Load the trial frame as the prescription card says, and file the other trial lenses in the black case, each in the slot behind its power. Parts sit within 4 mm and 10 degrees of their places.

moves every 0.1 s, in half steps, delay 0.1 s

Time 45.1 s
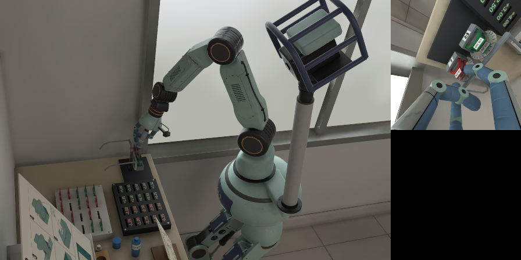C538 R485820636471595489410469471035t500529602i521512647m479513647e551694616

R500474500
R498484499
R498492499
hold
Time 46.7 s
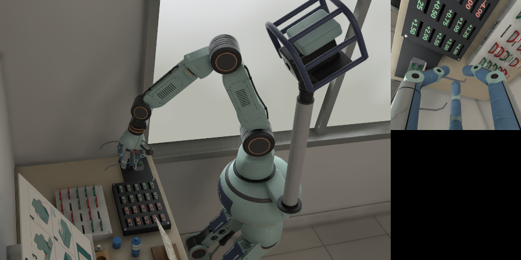C538 R473816591484599495406483469026t500479646i518511647m482511647e547696600

R472500399501500490500
R471500399502500492500
R472502399502500492500
R472506399501500490500
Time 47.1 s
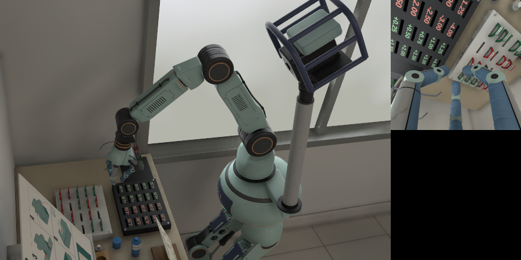C538 R466816566492600498405492469026t500479646i518511647m482511647e539702591

R472510399501500490500
R473516404502500492500
R474528408502500492500
R479548431
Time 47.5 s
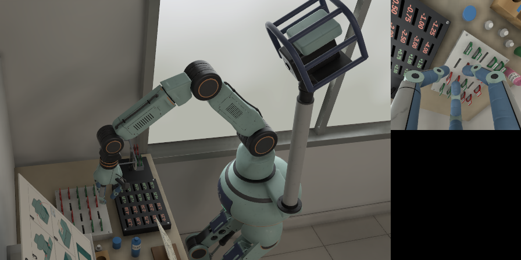C538 R461821546499600500405499469026t500479646i518511647m482511647e529714580

R488564459499500497500
R495556482
R500538494
R502520501
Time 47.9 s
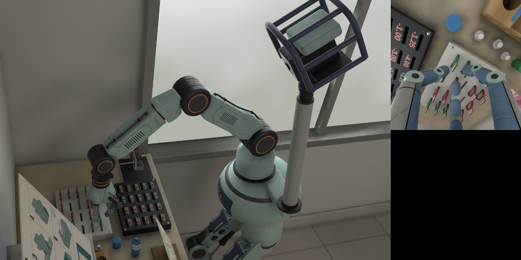C538 R460832542500600500405500470026t500479646i518511647m482511647e524722575

hold
R500500500
hold
R500502500t500504500i496497500m504498500
R497512501
